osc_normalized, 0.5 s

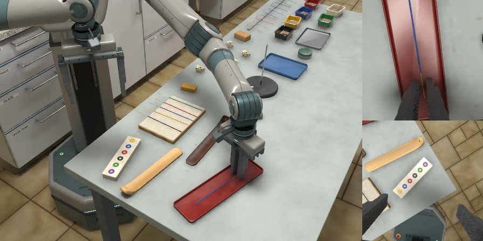R 614 53 259, 0 0 -100, 0 -100 0, 128. L 786 421 18, -1 2 -100, -91 -42 0, 14. Camera 1474 62 863, -74 20 -65, 26 97 0

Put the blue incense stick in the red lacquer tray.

[0.000, 0.000, 0.000, 0.000, 0.000, 0.000, -1.00, -0.006, -0.001, 0.163, -0.003, 0.005, 0.000, 0.33]
